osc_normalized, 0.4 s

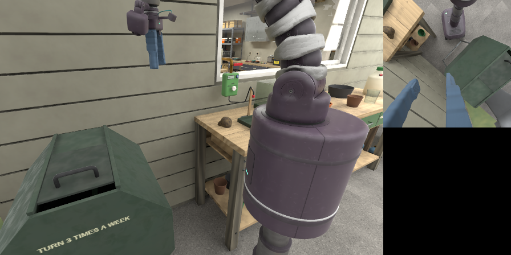R 543 -215 452, 0 0 -100, -2 100 0, 79. Camera 217 581 545, 19 -89 -41, -98 -20 -1

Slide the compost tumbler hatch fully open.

[0.072, 0.506, -0.178, -0.026, -0.066, 0.184, 0.10]
